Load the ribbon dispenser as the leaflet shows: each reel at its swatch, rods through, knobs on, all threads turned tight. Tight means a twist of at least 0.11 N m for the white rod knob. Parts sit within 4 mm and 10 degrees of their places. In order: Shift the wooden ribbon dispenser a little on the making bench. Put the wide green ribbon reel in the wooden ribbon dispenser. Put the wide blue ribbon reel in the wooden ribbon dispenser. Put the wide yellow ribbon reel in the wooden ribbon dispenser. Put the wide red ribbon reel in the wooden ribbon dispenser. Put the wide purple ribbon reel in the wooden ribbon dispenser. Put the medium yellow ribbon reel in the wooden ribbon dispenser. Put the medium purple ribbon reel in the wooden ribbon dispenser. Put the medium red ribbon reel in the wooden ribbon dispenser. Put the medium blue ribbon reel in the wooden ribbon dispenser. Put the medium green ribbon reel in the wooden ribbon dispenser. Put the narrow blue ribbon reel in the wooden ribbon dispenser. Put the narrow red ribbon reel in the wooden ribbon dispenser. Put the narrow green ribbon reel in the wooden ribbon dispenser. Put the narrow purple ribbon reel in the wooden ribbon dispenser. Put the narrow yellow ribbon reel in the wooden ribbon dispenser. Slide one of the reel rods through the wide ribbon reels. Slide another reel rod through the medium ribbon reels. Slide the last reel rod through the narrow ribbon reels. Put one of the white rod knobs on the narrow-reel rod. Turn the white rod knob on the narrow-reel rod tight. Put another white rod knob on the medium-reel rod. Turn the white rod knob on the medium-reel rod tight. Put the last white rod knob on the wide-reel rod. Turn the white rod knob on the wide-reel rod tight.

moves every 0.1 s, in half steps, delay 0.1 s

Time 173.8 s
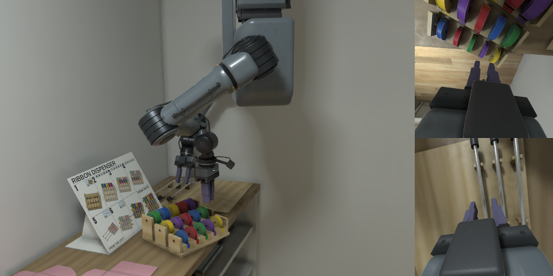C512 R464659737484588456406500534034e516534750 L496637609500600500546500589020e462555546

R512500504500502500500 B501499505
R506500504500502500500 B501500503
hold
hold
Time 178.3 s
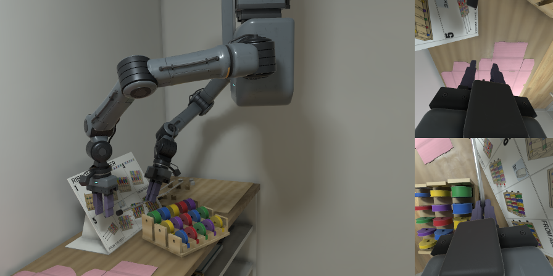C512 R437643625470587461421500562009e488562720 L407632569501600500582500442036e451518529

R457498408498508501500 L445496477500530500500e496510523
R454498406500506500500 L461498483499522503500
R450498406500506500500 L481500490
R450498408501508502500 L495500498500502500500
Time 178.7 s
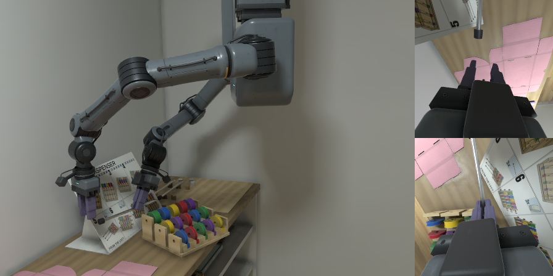C512 R427643604468587462425500566009e479568700 L398631566500600500571500429036e451519533

R451500410501508502500
R453502413500508500500
R459514430500506500500 L500508500
R471528449498504501500e487496434 L500518500
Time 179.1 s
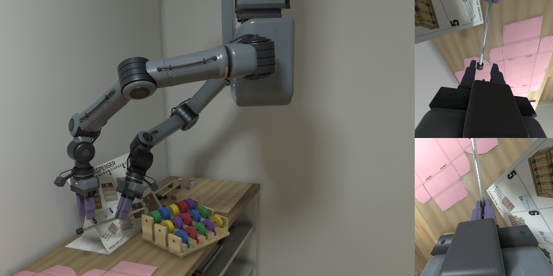C512 R417644586466587465428500570009e473569680 L398632565500600500571500429036e451520533

R488544475e496500458 L503532501
R499550496e504508479 L501540502
R510540509 L501544502
R512522514 L501542502
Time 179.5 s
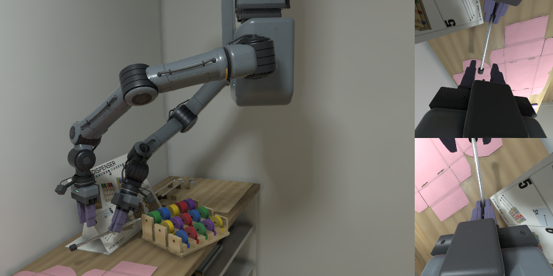C512 R416654583465587465429500570009e473570674 L398640566500600500571500429036e451526537

R510510513 L500532500
R510504509 L500522500
L499510498
L497504499
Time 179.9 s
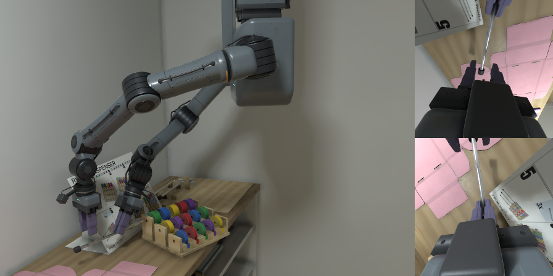C512 R418655585465587464429500570009e474571676 L398645565500600500571500429036e452530539

hold
hold
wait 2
R501498504503502501500
R504498505
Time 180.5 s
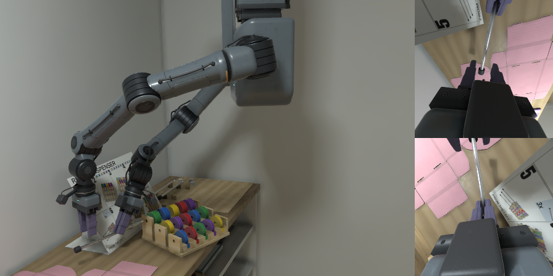C512 R417655585465587465429500571009e474571676 L398646565500600500571500429036e452530540

R509500507
R510500509
R507500508
R507498506
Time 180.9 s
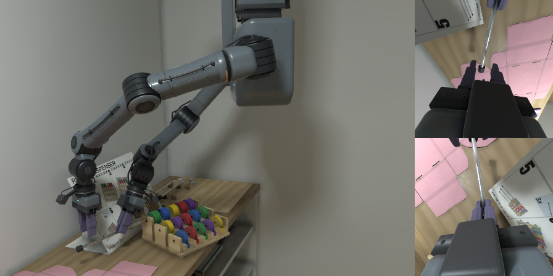C512 R419655587465587466430499571009e475571678 L398646566500600500571500430036e452530540

R507498506
hold
R505504507
hold
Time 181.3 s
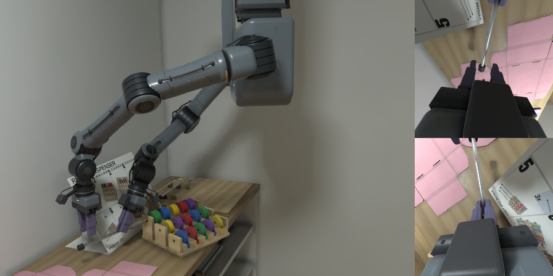C512 R420654587464587465430499571009e475572679 L398645565500600500571500430036e452530540

hold
R501502502
R497502497
R491502493
R489498489
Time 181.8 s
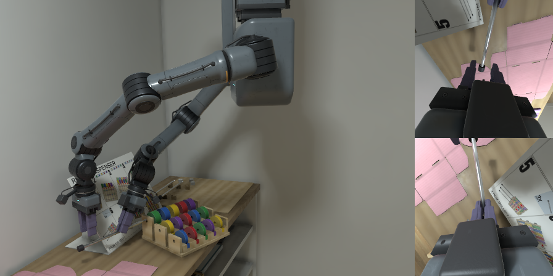C512 R419655586465587466430499571009e475571678 L398646566500600500571500429036e452530540

R493498492
R497500497
hold
hold
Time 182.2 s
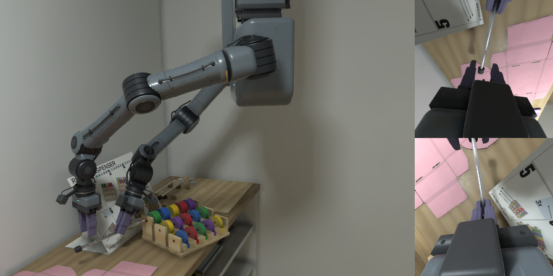C512 R418655585465587466430499571009e475571676 L398646565500600500571500429036e452530540

R500502500
R503504501
R507504506
R508502510
R508500510
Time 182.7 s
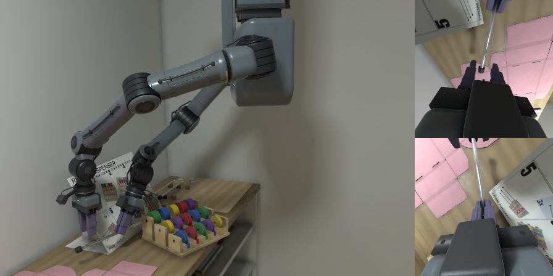C512 R419656586465587466430499571009e475572677 L398646565500600500571500430036e452530540

R507498506
R507500506
R507500506
hold
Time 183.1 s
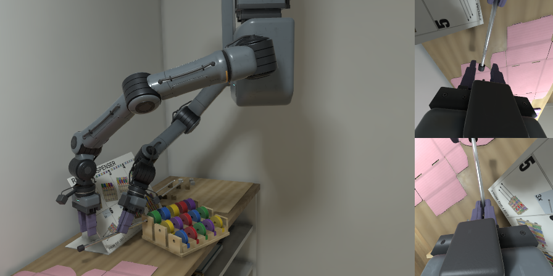C512 R420656588464587466430499571009e476572680 L398646565500600500571500430036e452530540

hold
hold
R504500505497500503500 L503502501
R511500511493500505500 L506502504
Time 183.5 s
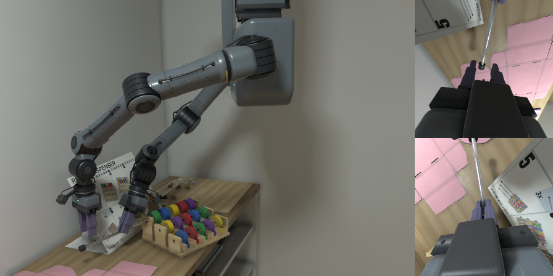C512 R420655588464587465430499571009e476572681 L398646565500600500571500429036e452530540

R517500517 L510504509
R518498519 L511504511
R522498522 L512506513
R528502527e509498538 L515510516
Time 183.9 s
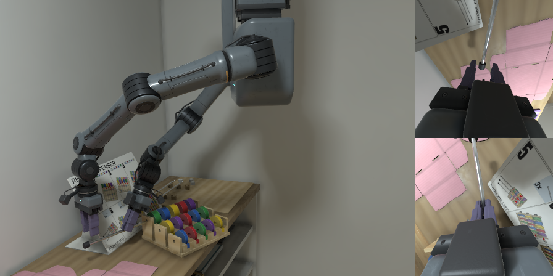C512 R424655592463585463430500571009e479573687 L400646567500600500571500430036e452531539

R532502532 L518512519500502500500
R532500532 L517514517
R528502527 L514518514
R522504522 L510522509
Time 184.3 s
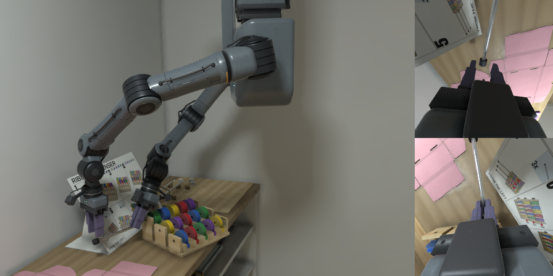C512 R431655598463585463430500571009e482573696 L404649571500600500570500429036e452533540

R514504514 L504526505
L503528501500500500464
R503506503 L501520502
L500512500
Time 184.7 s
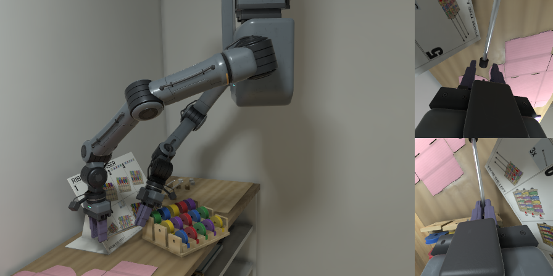C512 R433655600463585463430500571009e483572698 L405655572500600500570500429036e454537543

L500506500
hold
hold
hold
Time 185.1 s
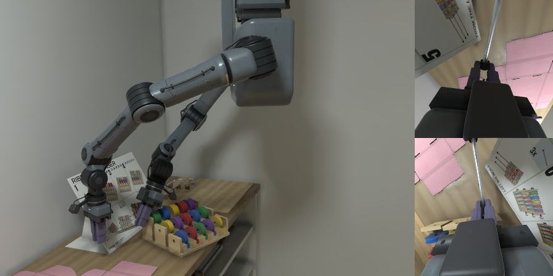C512 R433655600463585463430500571009e483572698 L404656572500600500570500429019e454537543

hold
hold
R501506502501500502513
hold
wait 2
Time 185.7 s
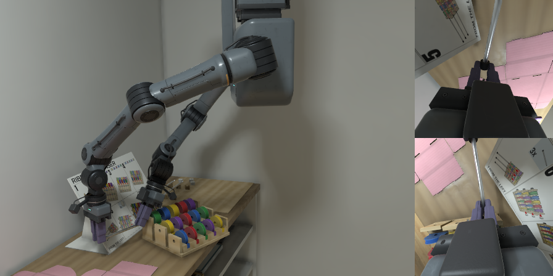C512 R433655600462585463429499571012e483573698 L404656572500600500570500429019e454537543

hold
hold
R501490502
R501468502
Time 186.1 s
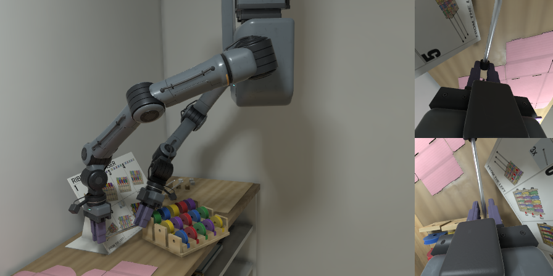C512 R433655601462585463430499571022e483572698 L404656572500600500571500429019e454537543

R501444504
R502428510e491478527
R510438535500496500500 L503498503498500501500
R519466568502494499500 L510492509497500503500
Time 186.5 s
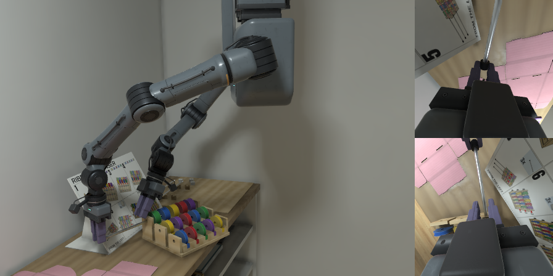C512 R434643603462585463429499571022e482568705 L405656572500600500571500429019e454537543

R529492594501492497512 L517490517
R531502600499490498500 L524494523
R529502600500490500500 L529498529
R531502600502490499500e542452578 L535500533
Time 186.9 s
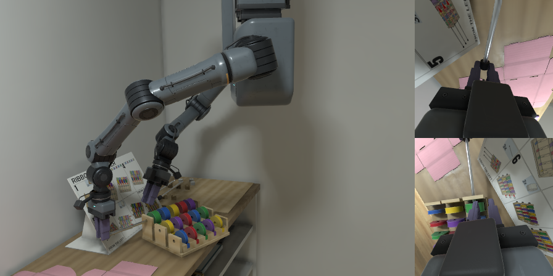C512 R440640623465585461425499566022e491561723 L409654576498600498571500429019e453535542

R530504602502492499500e542446574 L536500535
R526504602500492500500 L536500537
R526504602499490498500 L539500538
R523504601500490500500 L538500536
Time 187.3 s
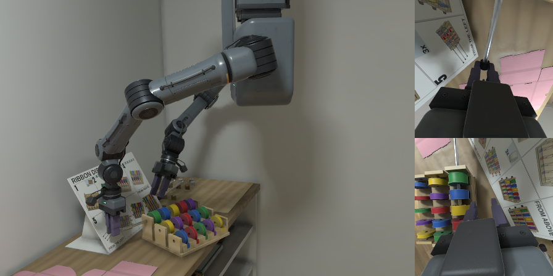C512 R446641645468586459421499561034e501549738 L417654584498600499571500429019e453535542

R519506602500492500500 L536500535
R517508603502492499500 L536502535
R514508604502490499500 L533500534
R514510604499490498500 L532500530
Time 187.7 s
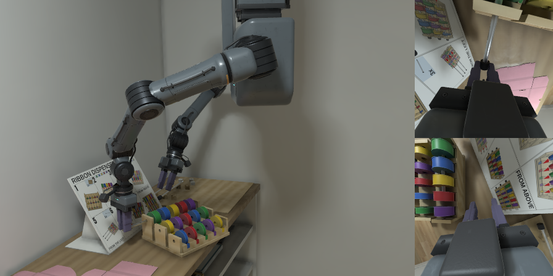C512 R450642668471586458417499555034e510538747 L424654592498600499571500429019e453536544

R509510604500490500500 L527500526
R507512603502490499500 L522500522
R505512604502492499500 L517500517
R503512604500492500500 L514500514
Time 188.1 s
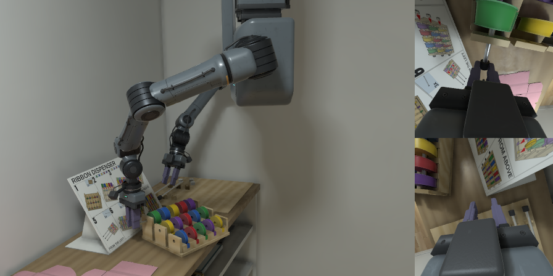C512 R452645691475586456413499549034e515530751 L430654597498600499571500429019e454537546

R504514606500492500500 L513500512
R503514604502490499500 L510500509
R503512604502490499500 L507500508
R502512603501492497500 L507500506
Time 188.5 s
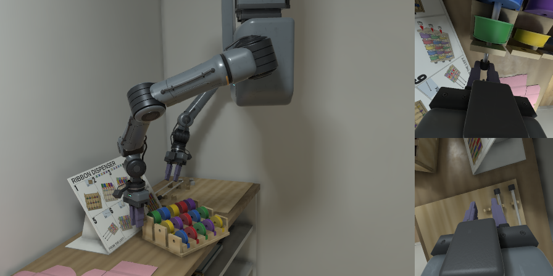C512 R453648714478587455409499542034e516528752 L432654599498600499571500429019e454538547

R502514603502492499500 L506500504
R501514599500492500500e480512493
R504522580500494500500
R500532554502496499500
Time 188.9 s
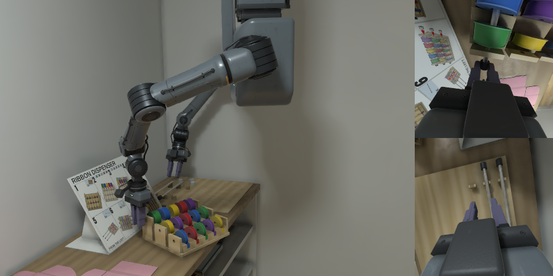C512 R453650736481587454407500537034e513531750 L433654600498600499571500429019e454538548

R504538526
R499532509500498500500
R501522502
R499510498
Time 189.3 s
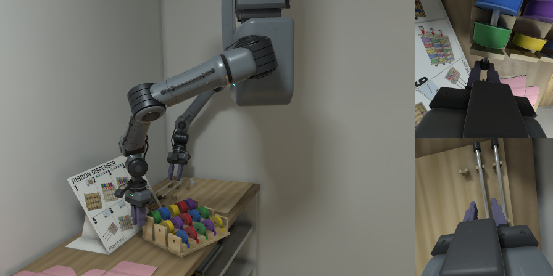C512 R454658741483587454406500535034e509537747 L433654600498600499571500429019e454538548

hold
R500502500
hold
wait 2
R499510498 L503500503
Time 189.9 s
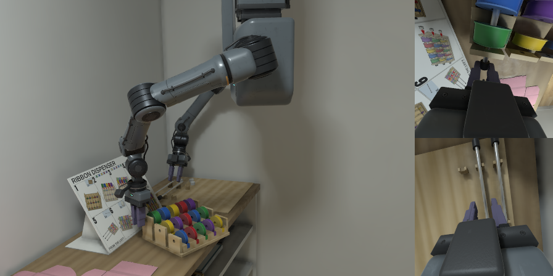C512 R454658741483587454406500535034e509537747 L433654600498600499571500429019e454538548

R499522498 L507500506
R499530498 L507500508
R498530501 L507498508
R499526498 L507498508
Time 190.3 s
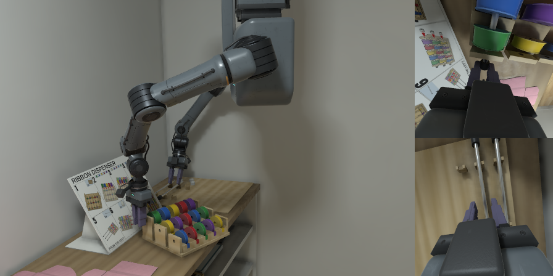C512 R453663741483587454406500535034e506542744 L434655601498600499571500429019e454538548

R500522500500500500466 L507500508
R501516502 L507500508
R500510500 L507500506
hold
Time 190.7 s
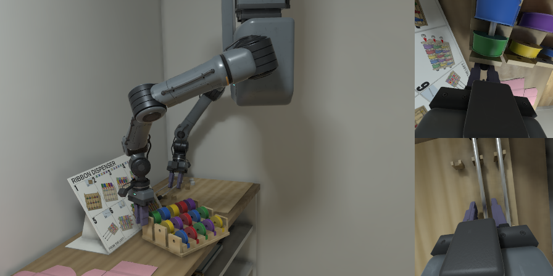C512 R453668741483587454406500535030e505546742 L436654603498600498571500429019e454538549

hold
hold
hold
hold
R500488500 L500500500500500500517
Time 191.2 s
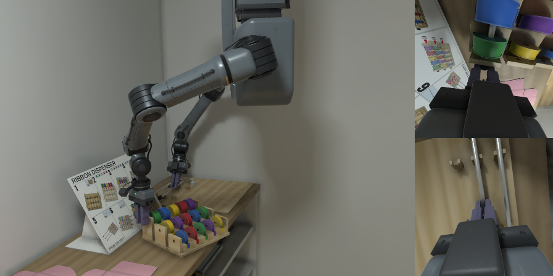C512 R453668741483587454406500535009e505546742 L436655603498600499571500429019e454539549

R502472499
R510452494500500500500
R520438481500502500500
R538432465500506500500
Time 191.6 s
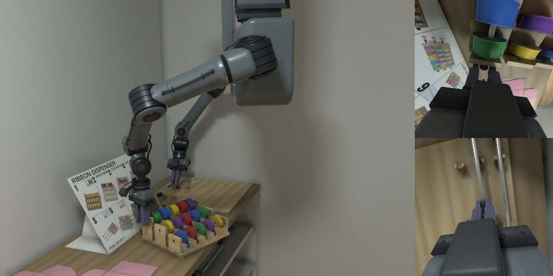C512 R455660740483587454406500535009e511536748 L436655603498600499571500429036e454539549

R547434451498506501500
R541444436498506501500
R525458423498506501500 L500498500
R507474409497506499500 L499488498
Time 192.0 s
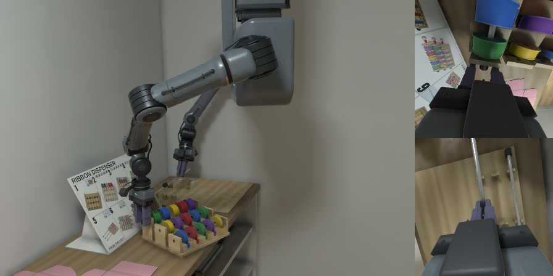C512 R464647728480587456408499540009e522522754 L436655603499600499571500429036e454538549

R494488399497506499500 L496476495
R487494393498506501500 L492464490
R486496394498508501500 L491456482
R484494396500508500500 L481456464
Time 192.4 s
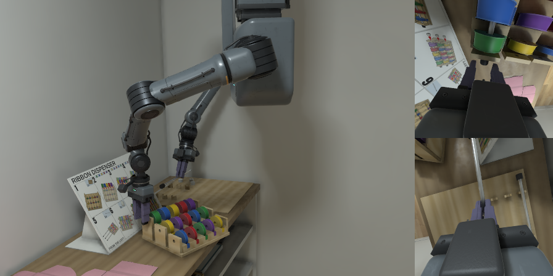C512 R462644706478587456410500544009e520524753 L435648602498600499571500429036e453534545

R484494395500506500500e475528491 L471464443
R485496392498506501500 L464472426
R483494393498506501500 L461476419e500464440
R487496393500506500500 L461478412501500497500
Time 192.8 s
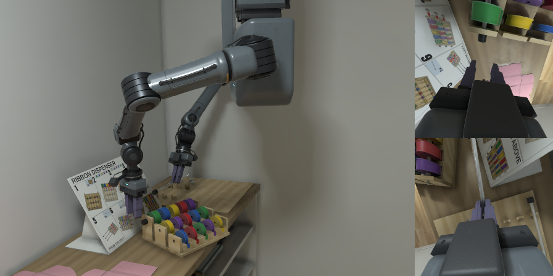C512 R459643683476587457413500549009e515532750 L429641589498600499571500429036e452527533

R484494395500506500500 L459478413
R484494395500508500500 L459478413
R486496396500508500500 L460478415
R486496394500506500500 L459478413
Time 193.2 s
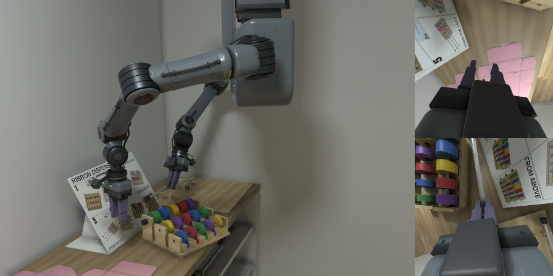C512 R456642660474587459416500554009e507544743 L420636570499600499571500429036e454521520

R484494395500506500500 L462478416502500499500
R480494396500506500500e451554442 L470482435
R478496397500506500500e448552435 L478488455
R476498397500508500500e450552428 L487494479
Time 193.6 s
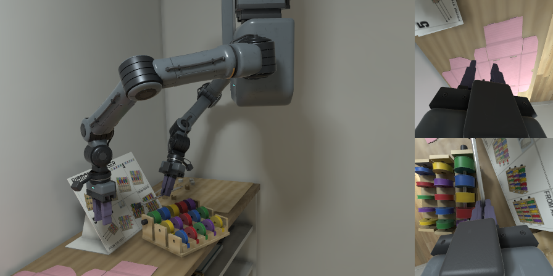C512 R452641636472587460418500558009e496557731 L412632554500600500571500429036e456518513

R474498396499508503500e454550422
R472498397499506503500
R469498400500506500500
R464496400500508500500
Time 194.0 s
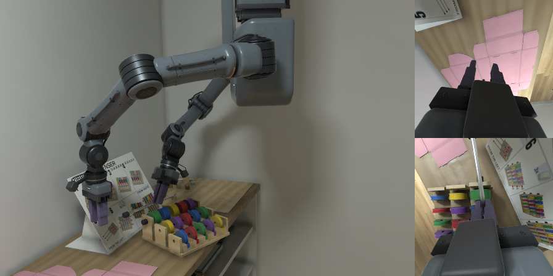C512 R446641614469587461422500562009e486567712 L411631552500600500571500429036e456518513

R463498401500508500500
R461500403500506500500e463518401
R461498402500506500500e464510400
R460498404500506500500e471508400 L500500500
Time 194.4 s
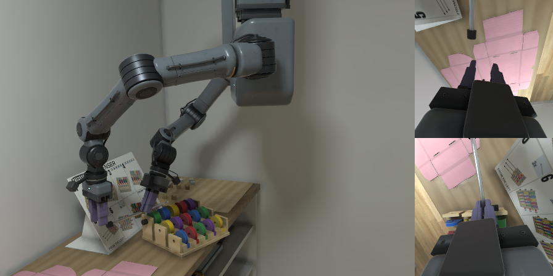C512 R438641592467587463425500566009e478572690 L411631552500600500571500429036e456517513

R461504408498506501500e479504403
R466512421499506503500e483498414
R473522438501506502500 L500502500
R484540461 L500512500
